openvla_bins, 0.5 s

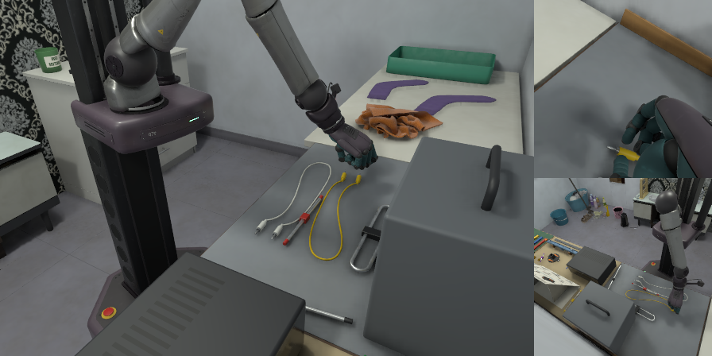R 235 -32 992, 11 73 68, 89 23 -39, 6, tips 17 32 106, 18 62 107, 6 43 74, -10 40 66, -21 39 60. Base. Camera 522, -2 -86 -52

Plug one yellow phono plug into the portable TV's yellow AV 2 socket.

129 139 124 128 121 122 15 128 128 128 128 128 128 128 128 128 128 128 128 128 128 128 128 128 128
